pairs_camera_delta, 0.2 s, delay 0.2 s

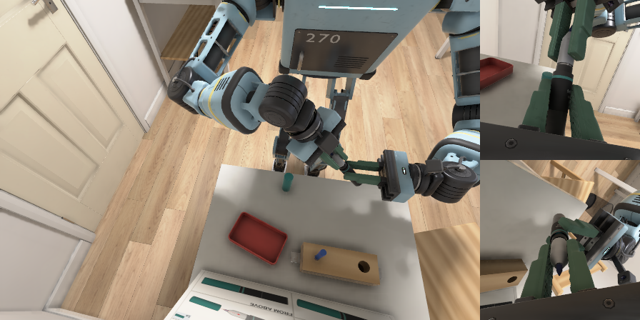R 220 0 532, 69 50 53, 63 -77 -9, 17. L 259 25 560, -98 -12 18, 20 -83 52, 22. Base. Camera 614, -6 -53 -85

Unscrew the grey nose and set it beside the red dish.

R: position x=-2 y=-1 z=-1 rotation rx=+0.9 ry=+1.1 rz=+0.7 grip=+12 | L: position x=+2 y=+2 z=+2 rotation rx=+0.2 ry=+0.1 rz=-0.2 grip=-22 | base forward=+0 left=+0 turn_left=+0.0
